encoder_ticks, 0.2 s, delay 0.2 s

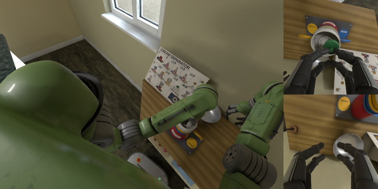R joints 2 16 61 32 127 139 37, 602 -218 990, 0 0 -100, 4 100 0, 33, tips 19 -24 147, 18 25 147, -18 24 147, -18 -24 147. L joints -33 -25 82 65 48 -141 -10, 451 -7 1020, 24 -2 -97, 8 100 0, 8, tips 19 13 146, 18 -11 146, -18 -6 145, -18 5 145. Torso joints 762. Base. Camera 91 42 1596, 44 34 -83, 61 -79 0
2073,2229,2737,2410,3494,3624,2469,33,19,-24,147,18,25,147,-18,24,147,-18,-24,147,1675,1759,2984,2788,2590,445,1934,8,19,13,146,18,-11,146,-18,-6,145,-18,5,145,762,0,0,2048

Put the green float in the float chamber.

2073,2228,2755,2395,3489,3632,2464,33,19,-25,147,18,25,147,-18,25,147,-18,-25,147,1657,1820,2945,2754,2561,478,1916,0,19,5,143,18,2,141,-18,5,140,-18,-6,140,756,0,0,2048
